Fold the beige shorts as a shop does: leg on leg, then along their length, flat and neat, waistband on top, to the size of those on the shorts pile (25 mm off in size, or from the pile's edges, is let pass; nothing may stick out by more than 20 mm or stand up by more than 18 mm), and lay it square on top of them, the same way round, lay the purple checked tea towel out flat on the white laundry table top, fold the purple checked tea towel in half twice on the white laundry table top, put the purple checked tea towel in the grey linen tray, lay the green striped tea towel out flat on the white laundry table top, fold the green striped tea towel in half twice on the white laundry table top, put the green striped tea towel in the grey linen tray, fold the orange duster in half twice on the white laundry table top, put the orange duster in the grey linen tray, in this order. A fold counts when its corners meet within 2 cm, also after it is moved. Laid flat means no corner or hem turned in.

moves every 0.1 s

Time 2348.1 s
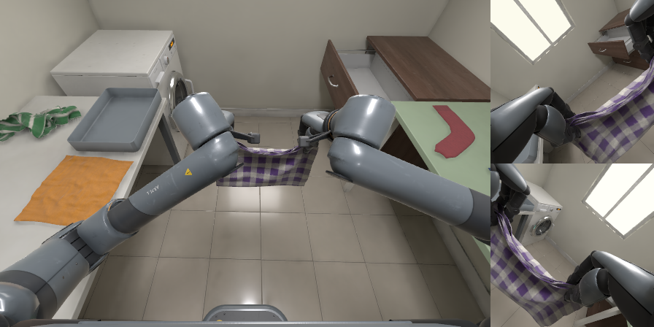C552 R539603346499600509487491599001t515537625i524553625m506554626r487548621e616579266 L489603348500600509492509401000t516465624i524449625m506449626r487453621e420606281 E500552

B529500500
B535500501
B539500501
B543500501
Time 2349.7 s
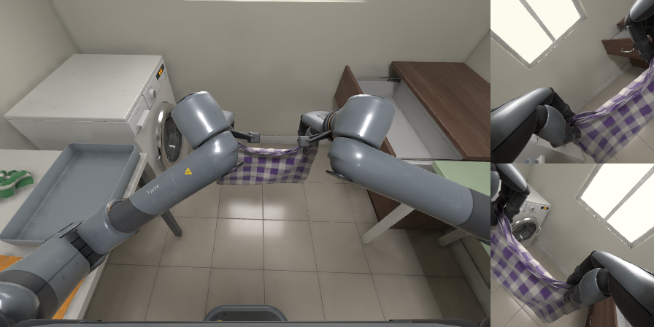C552 R539603346499600509487491599001t515537625i524553625m506554626r487548621e616579263 L489603348500600509492509401000t516465624i524449625m506449626r487453621e420606278 E500552

B572500501
B572500502
B571500502
B571500501
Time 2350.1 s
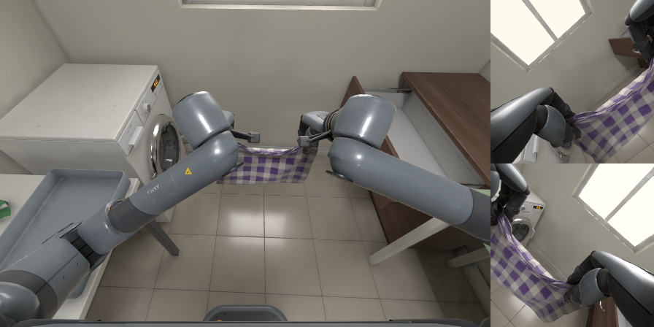C552 R539603346499600509487491599001t515537625i524553625m506554626r487548621e616579263 L489603348500600509492509401000t516465624i524449625m506449626r487453621e420606278 E500552

B569500501
B566500501
B565500501
B562500501
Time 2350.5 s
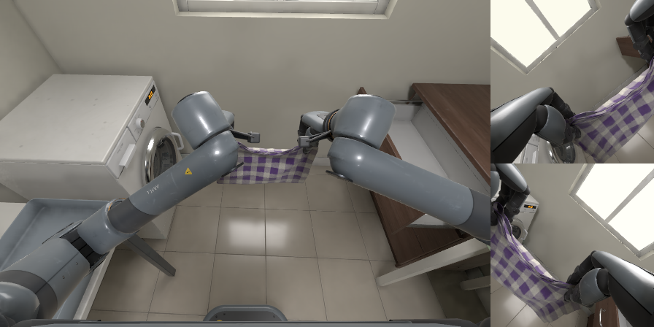C552 R539603346499600509487491599001t515537625i524553625m506554626r487548621e616579263 L489603347500600509492509401000t516465624i524449625m506449626r487453621e420606278 E500552

B559500501
B555500501
B552500501
B548500501
